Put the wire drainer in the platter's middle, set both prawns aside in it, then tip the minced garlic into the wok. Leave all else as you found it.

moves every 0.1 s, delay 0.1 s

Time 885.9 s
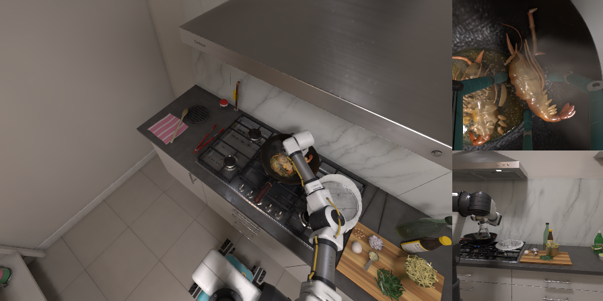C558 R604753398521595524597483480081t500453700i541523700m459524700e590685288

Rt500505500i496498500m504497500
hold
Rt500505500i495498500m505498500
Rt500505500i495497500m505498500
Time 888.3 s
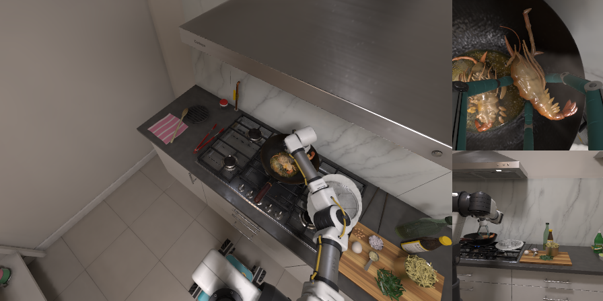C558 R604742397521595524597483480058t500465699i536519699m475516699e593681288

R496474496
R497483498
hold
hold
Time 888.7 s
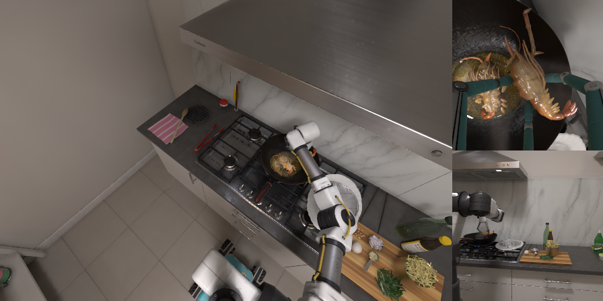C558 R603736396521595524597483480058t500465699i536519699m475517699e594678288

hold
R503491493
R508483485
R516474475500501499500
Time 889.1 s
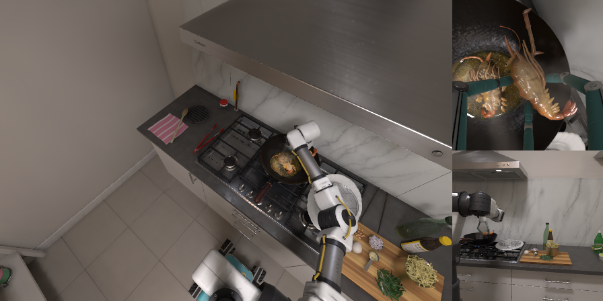C558 R604734394521595524597483481058t500465699i536519699m475517699e597678286

R521470468e532494478
R525469462e536495472
R527472457499501500500e537496468
R529478452e538499462
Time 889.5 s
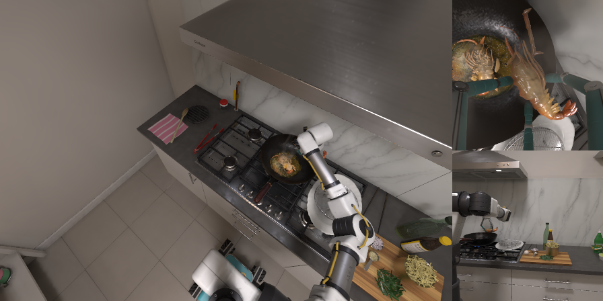C558 R612724383522595524596482480058t500465699i536519699m475517699e609677277

R531485448499501500500
R532491446500501500500
R532496444
R532499443499501500500
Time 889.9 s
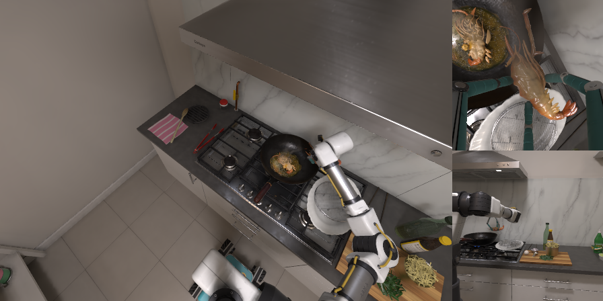C558 R623721365522595524596483478058t500465699i536519699m475517699e621679261

R532501444499501500500e528506448
R530507447
R528514450499501500500
R524523455
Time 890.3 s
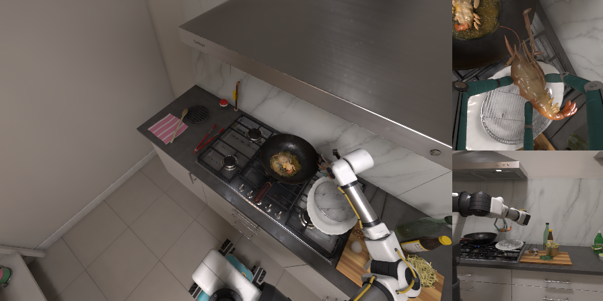C558 R634723347523595523596483478058t500465699i536519699m475517699e630682244

R522530461
R519535466
R516537470
R511535478e502512470
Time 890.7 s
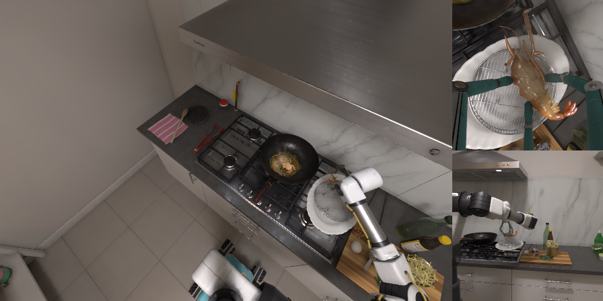C558 R642735334522595522596483477058t500465699i536519699m475517699e632688230

R506530487e501508480
R502522494
R500515498
R499508499
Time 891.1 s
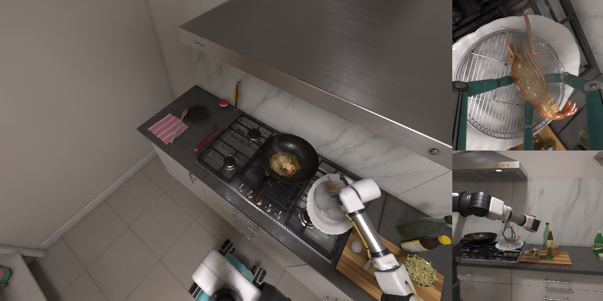C558 R644744331522595522596483477058t500465699i536519699m475517699e632690225

hold
hold
hold
Rt501506499i488490497m503502500
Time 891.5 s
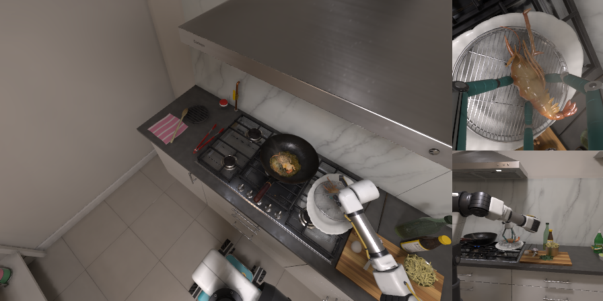C558 R644745331522595522596483477058t500465699i536519699m475517699e632691225

Rt500502500i496497499m501501500
Rt500499500i501500500m499500500
Ri501500500m499501500
R498499500t500498500i502501500m498501500
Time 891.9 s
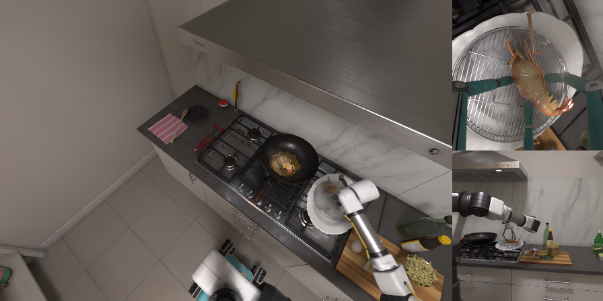C558 R644745331523595522596483477059t500464699i537520699m475517699e632691225

Rt500494500i504503500m492504500
Rt500489500i508506500m485507500
Rt500488501i508506500m485507501
Ri504503500
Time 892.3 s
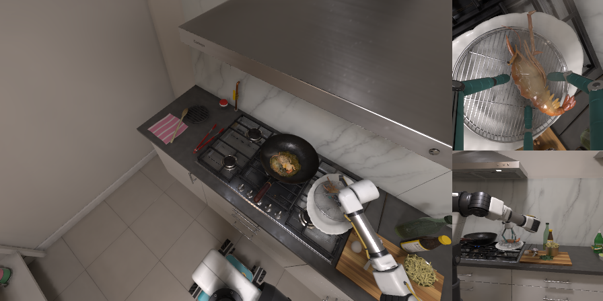C558 R644745331523595522596483477083t500453699i544525699m461524699e632691225

Ri500501500m496502500
R499496500i498499500
R498487500500499500500m499500500
R496475502500497500500
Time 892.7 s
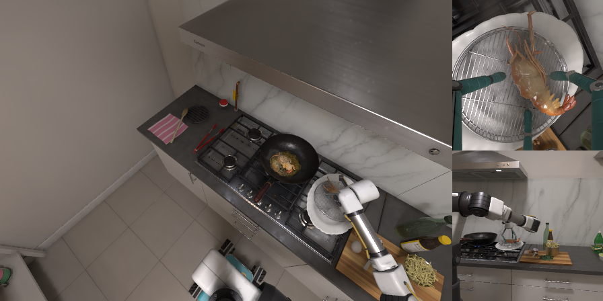C558 R644744331522595522596483478088t500450700i544526699m457525699e632691225

R489464510499493501500
R480458520498490502500
R471458532497487503500
R463463540496485503500
